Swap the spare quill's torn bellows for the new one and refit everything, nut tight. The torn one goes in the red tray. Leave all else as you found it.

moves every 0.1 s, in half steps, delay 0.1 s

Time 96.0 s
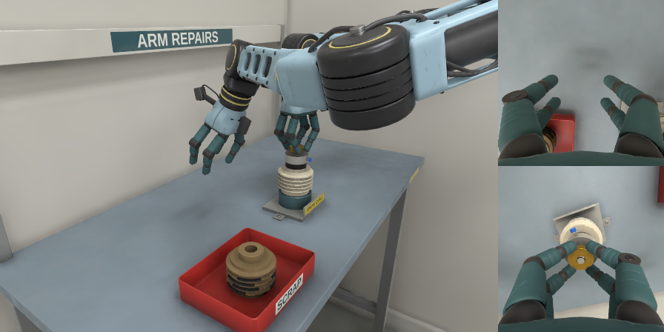C522 R525571454500600500409500459011t519487630i519514630m481514630r481485630e597510481 L477569428465591520555503584060t519538631i519461631m481461631r481538631e529516348

R504498501500652500500e498502494
R504498501500654500500
R504498501500654500500
R504498501500654500500
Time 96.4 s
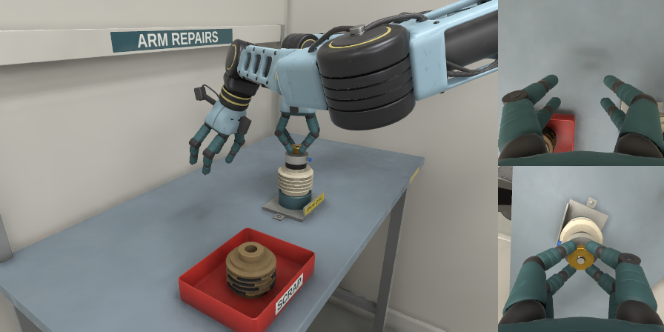C522 R525571454500600500410500544011t519487630i519514630m481514630r481485630e597511480 L477569428465591520555503584060t519538631i519461631m481461631r481538631e529516348

R504498501500654500500
R504498501500654500500e498504494
R504498501500654500500
R504498501502654499500
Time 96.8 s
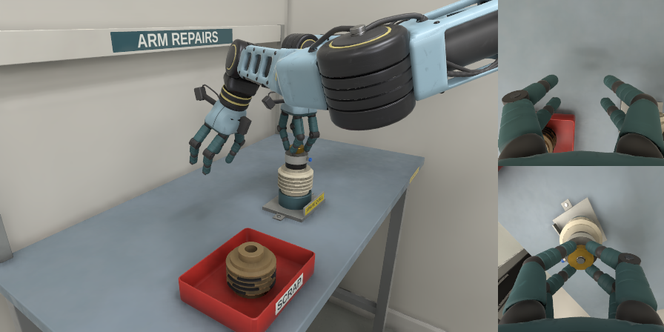C522 R525571454500600499467501595011t519487630i519514630m481514630r481485630e598513480 L477569428465591520555503584060t519538631i519461631m481461631r481538631e529516348

R504498501502646499500
R504498501500604500500
R504498501500556500500
hold
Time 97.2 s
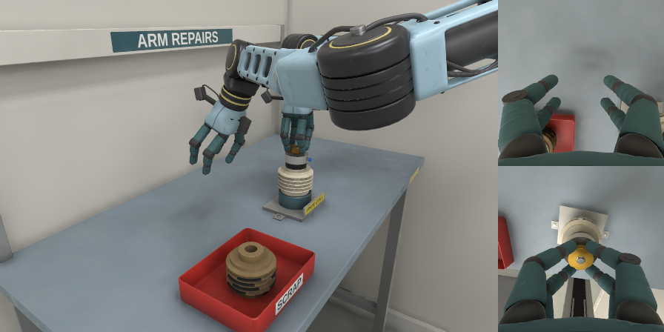C522 R525571454500600500550500586011t519487630i519514630m481514630r481485630e598514479 L477569428465591520555503584060t519538631i519461631m481461631r481538631e529516348

Rt499504498i501490496m501492497r501510496
Rt499502499i501493497m501494498r501508497
Ri501492497m501494498r501508497
Rt500502500i500496499m500497499r500504499
Rt500501500i500499500m500499500r500501500
Rt500499500i500502500m500502500r500498500
Rt500496500i500504500m500504500r500496500
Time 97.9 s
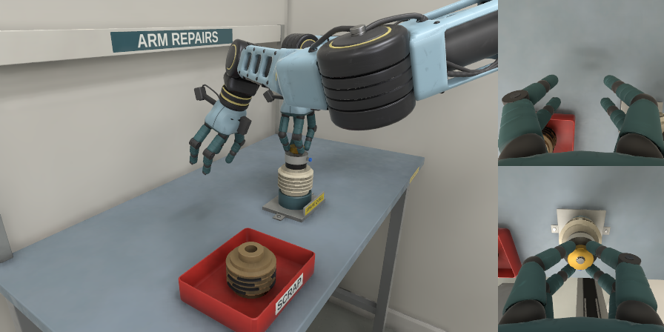C522 R525571454501600500554500584014t519485630i519515631m481515630r481484631e598514479 L477569428465591520555503584060t519538631i519461631m481461631r481538631e529516348

Rt500496500i500504500m500504500
Rr500497500
Rt500498500i500503500m500503500
Rt500498500i500503500m500503500r500498500
Rt500497500
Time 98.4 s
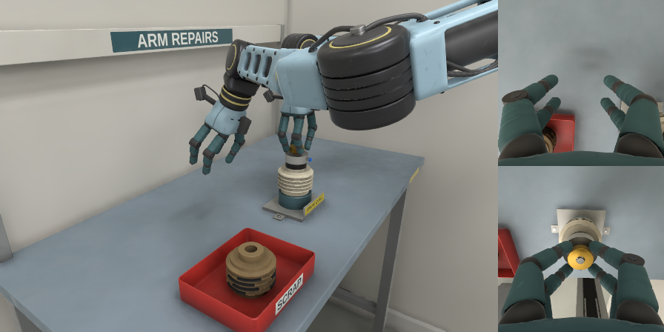C522 R525571454501600500554500584024t519480630i519520631m481520630r481479631e598514479 L477569428465591520555503584060t519538631i519461631m481461631r481538631e529516348

Ri500502500m500502500
R504500501501474502500t500498500r500499500
R504500501501426502500t500499500e499492502
R504500501501384502500t500500501m500501501
R504498501500358500500
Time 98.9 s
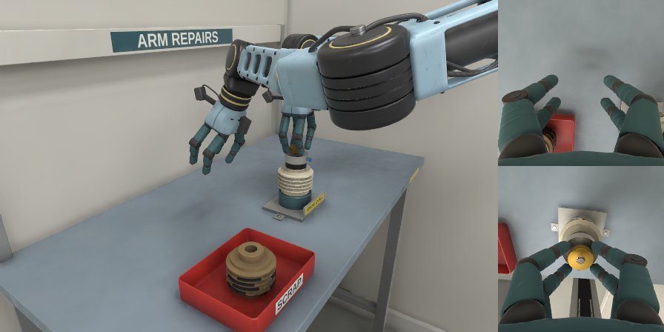C522 R525572454500600500542500591027t519478630i519522631m481521630r481478631e598514479 L477569428465591520555503584060t519538631i519461631m481461631r481538631e529516348

R504498501500350500500
R504498501500348500500e496486499
R504498501498348501500
R504498501498346501500
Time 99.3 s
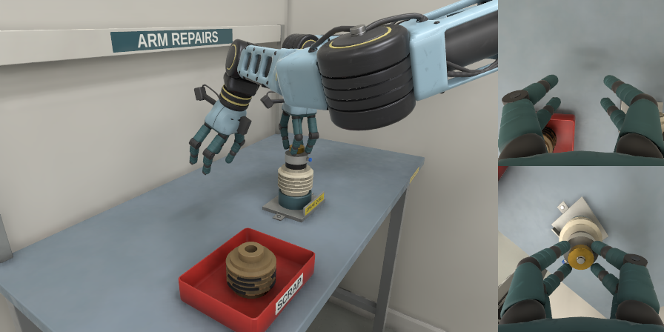C522 R525572454500600500460500592027t519478631i519522631m481522631r481478631e598512480 L477569428465591520555503584060t519538631i519461631m481461631r481538631e529516348

R504498499498346501500
R504498499500346500500
R504498501500346500500
R504498501500346500500e495488497
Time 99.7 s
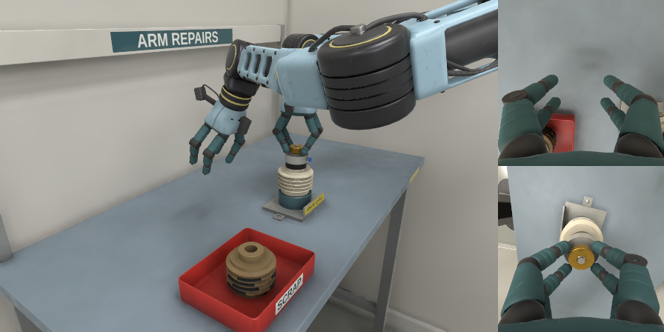C522 R525571454500600499404500527027t519478631i519522631m481522631r481478631e598511481 L477569428465591520555503584060t519538631i519461631m481461631r481538631e529516348

R504498501500348500500
R502498501500348500500
R502498501500348500500
R504498501500346500500
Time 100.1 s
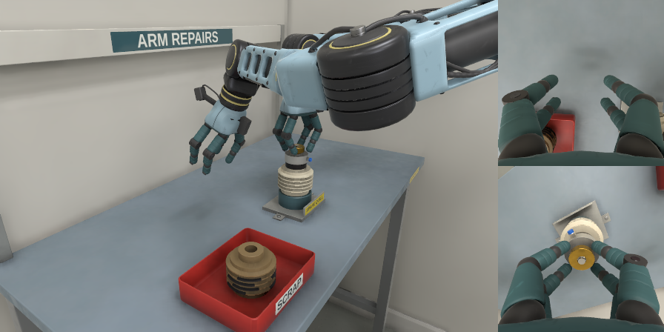C522 R525571454500600500425500434027t519478631i519522631m481522631r481478631e597509481 L477569428465591520555503584060t519538631i519461631m481461631r481538631e529516348

R504498499500346500500e499490496
R504498499500346500500
R504498501498346501500
R504500501498346501500
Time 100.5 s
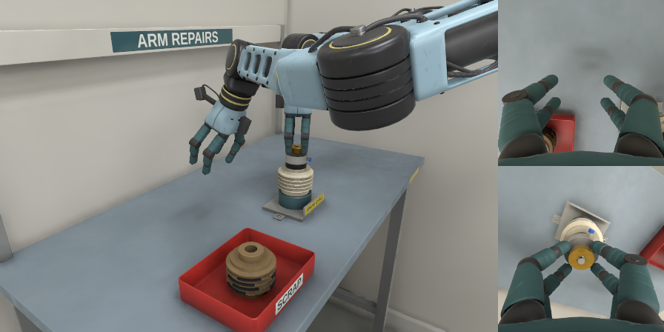C522 R525571454500600500493500400027t519478631i519522631m481522631r481478631e597508481 L477569428465591520555503584060t519538631i519461631m481461631r481538631e529516348

R504500501500346500500
R504500501501348502500e498490499
R504498499501348502500
R504498501498348501500
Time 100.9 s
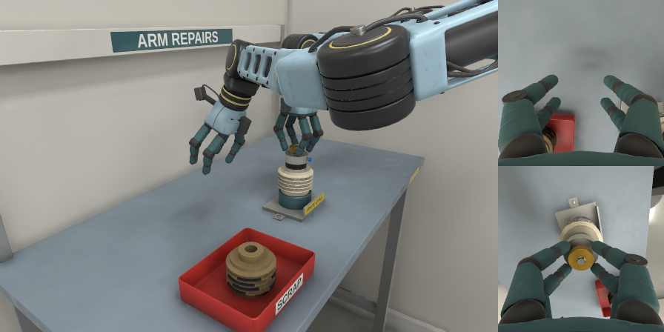C522 R525572454500600500573500432027t519478631i519522631m481522631r481478631e597508481 L477569428465591520555503584060t519538631i519461631m481461631r481538631e529516348

R504498501500372500500
R504498501500420500500
hold
hold
